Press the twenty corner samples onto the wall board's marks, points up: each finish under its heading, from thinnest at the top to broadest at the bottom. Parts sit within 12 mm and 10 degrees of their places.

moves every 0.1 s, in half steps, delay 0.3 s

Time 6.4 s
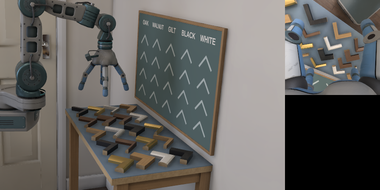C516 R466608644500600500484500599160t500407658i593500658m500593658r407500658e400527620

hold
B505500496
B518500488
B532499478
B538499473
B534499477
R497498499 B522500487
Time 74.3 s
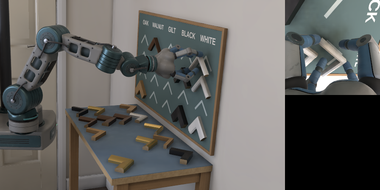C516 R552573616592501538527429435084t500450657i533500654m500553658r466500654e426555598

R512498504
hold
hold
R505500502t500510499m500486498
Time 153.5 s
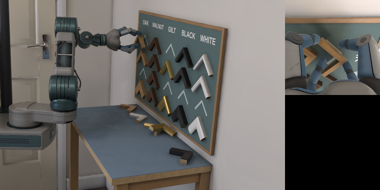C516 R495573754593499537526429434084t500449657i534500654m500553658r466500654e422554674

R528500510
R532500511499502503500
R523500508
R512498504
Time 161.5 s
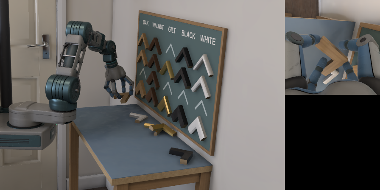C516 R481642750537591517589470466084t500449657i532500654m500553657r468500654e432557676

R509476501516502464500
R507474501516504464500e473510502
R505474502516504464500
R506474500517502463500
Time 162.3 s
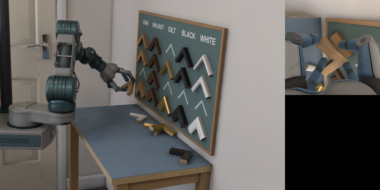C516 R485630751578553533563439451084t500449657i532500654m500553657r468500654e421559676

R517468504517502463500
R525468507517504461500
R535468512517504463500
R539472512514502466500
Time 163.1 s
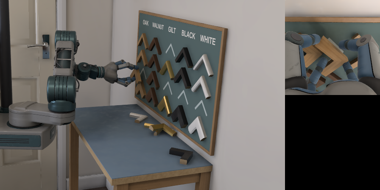C516 R495615753593501537526429435084t500449657i532500654m500553657r468500654e419573691

hold
R517500506500502500500
R532500511502502499500
R533502513
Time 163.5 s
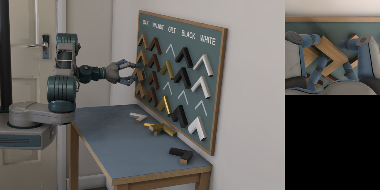C516 R495615754593499537525429434084t500449657i532500654m500553657r468500654e419573691

R523500508
R512498504
R510500504
hold
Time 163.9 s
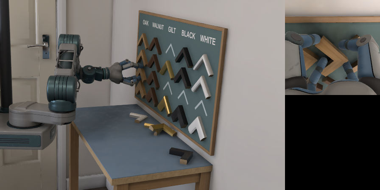C516 R500615756593498536524430433084t500449657i532500654m500553657r468500654e422575693

hold
R505500502t500506499m500490498
Rt500499500m500499500
Rt500498500i502500500m500502500r498500500
R504500500t500495500i505500500m500504500r495500500
Rt500489501i518500502m500510500r482500502
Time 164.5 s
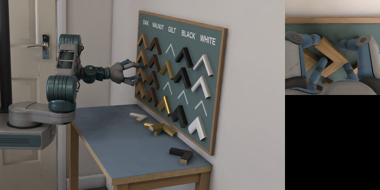C516 R501615756593498536524429433085t500450656i532500654m500554657r468500654e423575693

R502500499t500487501i522500503r478500503
R484500493t500486501i519500503m500504500r481500503
R465504484498502501500t500489501i512500502m500497500r488500502
R456514470494502513500t500501500i506500501r494500501
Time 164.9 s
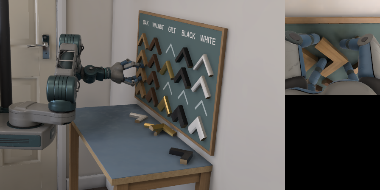C516 R501615756593498536525429434092t500447656i538500654m500558657r462500654e423574693

R463524461490502528500t500507500
R476530456487502538500i502500500r498500500
R484532455486502540500
R494534457486502540500
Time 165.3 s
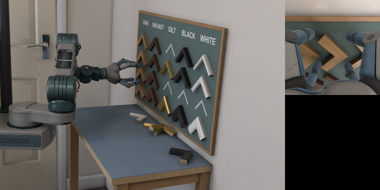C516 R494617752593505536528429435106t500435657i557500657m500560657r443500657e418570688

R501532459485502538500
R503530460485502538500
R505530459486502540500
R506530461488502539500
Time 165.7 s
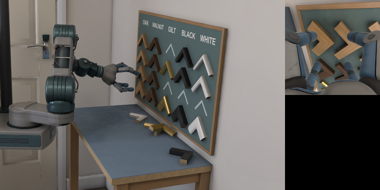C516 R491625743588533533547434441100t500440657i559500657m500559657r442500657e420559674

R508528460487500538500
R508526460485500538500
R508524460486502540500
R508522462488502539500
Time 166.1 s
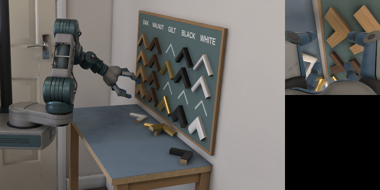C516 R492631735578556528561442446100t500441657i559500657m500559657r442500657e424555666

R508520460487500538500
R508520460487500538500
R508522460485500538500
R507522463485502538500
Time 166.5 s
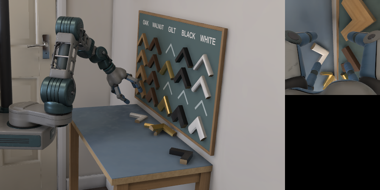C516 R492637727560577521575456451100t500441657i559500657m500559657r442500657e428552658

R507524463487502538500
R510528466488502539500
R515534468488502539500
R521544477485500538500
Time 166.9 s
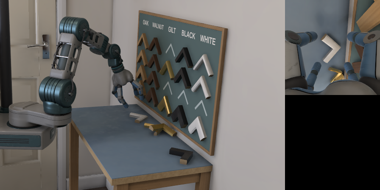C516 R493643717534593511585475454100t500441657i559500657m500559657r442500657e436553656

R526548483486500536500
R518532491492500523500
R507512495
hold
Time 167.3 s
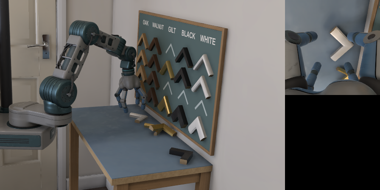C516 R496651711507600501589494455100t500441657i559500657m500559657r442500657e449559662

hold
hold
hold
hold
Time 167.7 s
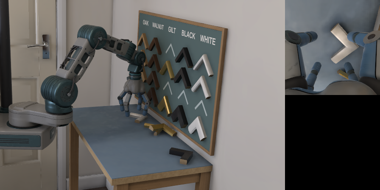C516 R497653710500600499589499455100t500441657i559500657m500559657r442500657e451560663

R501500502
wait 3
R498506501t500492500i509500500m500508500r491500500
R496514500501502502500
R497530499
R497538497e507518501
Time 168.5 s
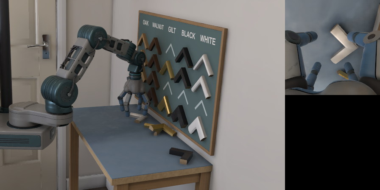C516 R497654710500600499589499455100t500441657i559500657m500559657r442500657e451560663

R480528493
R460510486
R450500483
R454500486
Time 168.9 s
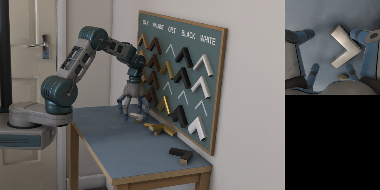C516 R496660710499600499589500454115t500433657i567500657m500567657r433500657e451563663

R485500506
R519498527501500504500
R538500541502500506500
R537500539
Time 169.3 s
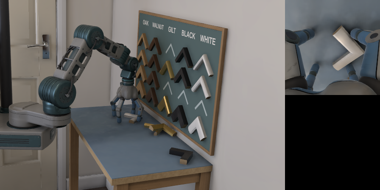C516 R487660708500600500589500455115t500433657i568500657m500567657r433500657e447560660

R522500523503500501500
R510500509
hold
hold
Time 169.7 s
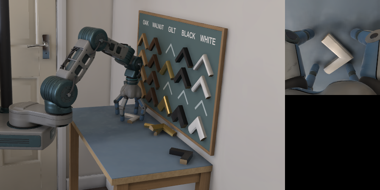C516 R494660715497600501589503455115t500433657i568500657m500567657r433500657e453563666

hold
R501500502t500512500i488500500m500488500r512500500
R502500506498500501500
R502500506t500512500i488500500m500488500r512500500
Rt500512500i488500500m500488500r512500500
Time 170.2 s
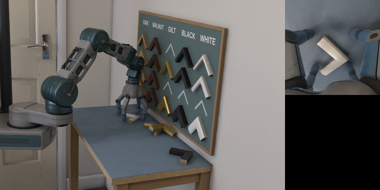C516 R494660715497600502589503455115t500433657i568500657m500567657r433500657e453564666

R500498500t500511500i488500500m500488500r512500500
Rt500502500i497500500m500497500r503500500
Rt500504499i495500499m500490498r505500499
Rt500507498i490500498m500483497r510500498
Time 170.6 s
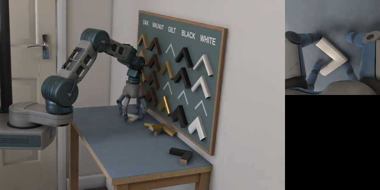C516 R495660716497600501589503455086t500448658i552500657m500554658r448500657e453564667

Rt500510498i488500497m500483497r512500497
R500498500t500514497i488500497m500480496r512500497
R500486500t500514498i492500498r508500498
R502472495501500497500t500513498
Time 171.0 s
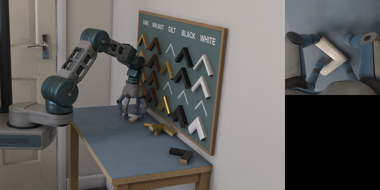C516 R495660716497600501589503455085t500449657i543500656m500553657r457500656e453564667

R508458471505500485500i498500500r502500500
R515452442510500470500
R524446421513500462500
R533448411513498462500
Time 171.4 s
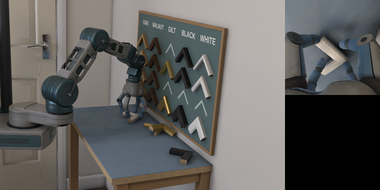C516 R495656716499600502589502455084t500450657i534500654m500553657r466500654e450561663

R543456407513498462500
R545464404513500462500
R547468401513500462500
R547472401513498462500
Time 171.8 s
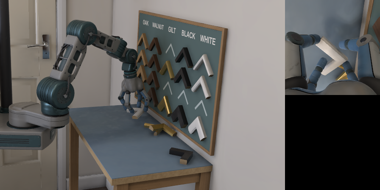C516 R500647702521597510588485454084t500450657i534500654m500553657r467500654e440554649

R547474401513498462500
R545476402513500462500
R544476400513500462500
R545474398513500462500
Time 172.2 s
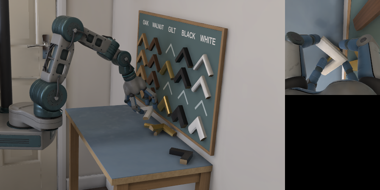C516 R512639679550585520580464453084t500450657i534500654m500553657r467500654e427549628

R545472398513500462500
R546472400513498462500
R547470401513498462500e504520451
R548468401515498462500
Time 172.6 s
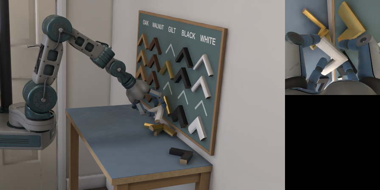C516 R521634661568569526570450449084t500450657i534500654m500553657r467500654e422548620

R547468403515498462500
R553468406515498462500
R557468412515500462500
R561466417515500462500
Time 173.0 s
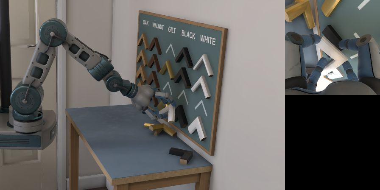C516 R531627640583546532556438445084t500450657i534500654m500553657r467500654e422552610

R566468433515498462500
R563470449514498464500
R540482471507498475500
hold
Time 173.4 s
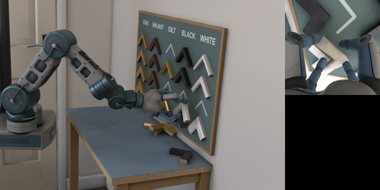C516 R544618620592515536535430438084t500450657i534500654m500553657r467500654e435564595

R501498502
R501500504502500499500
hold
hold
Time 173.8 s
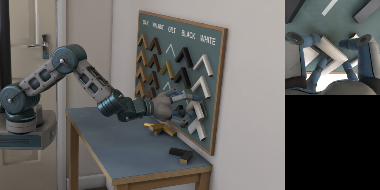C516 R551615614593500537526429435084t500450657i534500654m500553657r467500654e440571591

R516500509
R532502515
R535502516501500502500
R523500510
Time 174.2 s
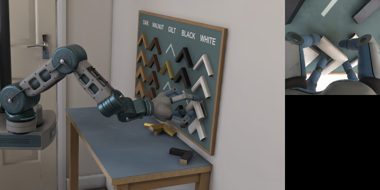C516 R551615615593500537526429434084t500450657i534500654m500553657r467500654e441571591

R513498506
hold
hold
hold
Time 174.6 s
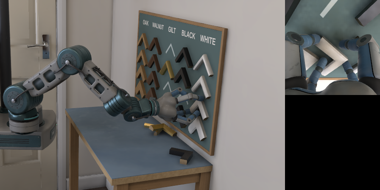C516 R556615617593501537527430434084t500449657i534500654m500552657r467500654e444572593

R505500502t500507499m500490499
Rt500501500m500500501
Rt500498500i502500500m500502500r498500500
Rt500496500i505500500m500504500r495500500
Rt500490500i518500502m500511500r482500502
R501500502t500488501i521500503m500513500r479500503
R484500498t500488500i518500502m500513500r481500502
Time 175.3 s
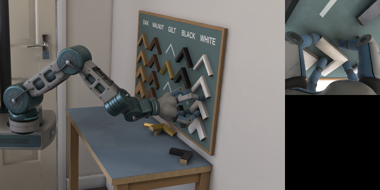C516 R557615617593500537526430434086t500447657i534500654m500553657r467500654e444572593

R463502489499500503500t500492500i511500501m500507500
R452512478494500513500t500502500m500497500r494500501
R454524476489500526500t500507500m500493500
R467532481486498534500i502500500
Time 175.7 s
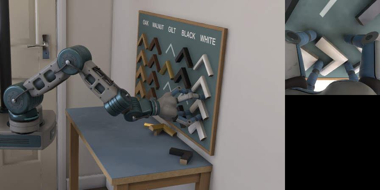C516 R555615617593501537527430434112t500435657i554500657m500565657r446500657e442571592

R476532484484498536500t500504500r499500500
R485532484484500536500
R489532489484500536500
R493530488484500536500
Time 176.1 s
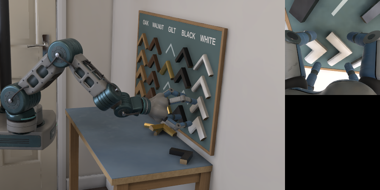C516 R547620613592517536537430439102t500439657i558500657m500561657r441500658e435565592

R496528489486500536500
R496528489486500536500
R496528491484500536500
R498526490484500536500
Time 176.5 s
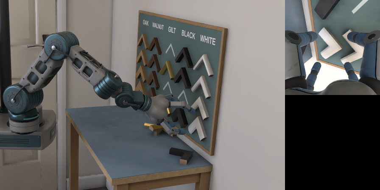C516 R544627610584543534555436446100t500441657i559500657m500560657r441500658e433560595

R499526492484500536500e524510512
R499526492484500536500e530514511
R496522491484500536500e536510516
R499522492484500535500
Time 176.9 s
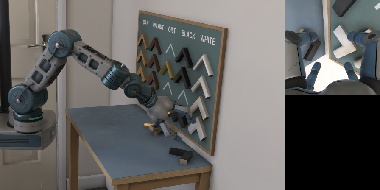C516 R543634607569566528570447452100t500441657i559500657m500560657r441500658e435559598

R501522493484500535500
R501524493486500536500
R501524493486500536500
R503530492484498536500
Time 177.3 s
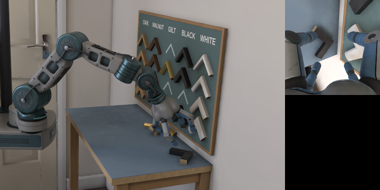C516 R542640605547586519583464458100t500441657i559500657m500560657r441500658e445562602

R507534495484498535500
R515544500484500535500
R521546504486500534500
R516532507489500522500
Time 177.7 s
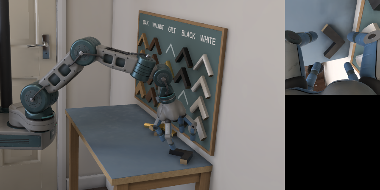C516 R541646603523597510591482461100t500441657i559500657m500560657r441500658e459568606

hold
R499500498498500501500
hold
hold
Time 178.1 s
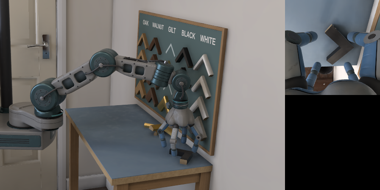C516 R544653603505600503593497462100t500441657i559500657m500560657r441500658e470577611

hold
R500514500
R499528498
R497536499
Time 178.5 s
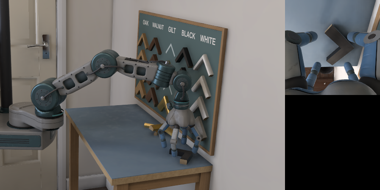C516 R544653603504600502593497462100t500441657i559500657m500560657r441500658e470577611

R497532499
R485520495
R469506487
R460498482499500498500
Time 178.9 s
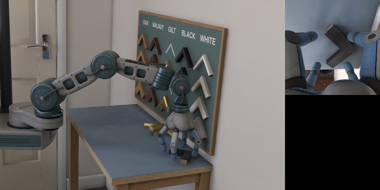C516 R544658603504600502593497462100t500441657i559500657m500560657r441500658e471578611

R464498486
R488500507499500503500
R509500529499500507500
R523500540497500508500
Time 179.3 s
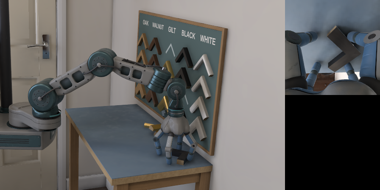C516 R537660600505600502593496462100t500441657i559500657m500560657r441500658e465574609

R521500537497500508500
R513500523
hold
hold
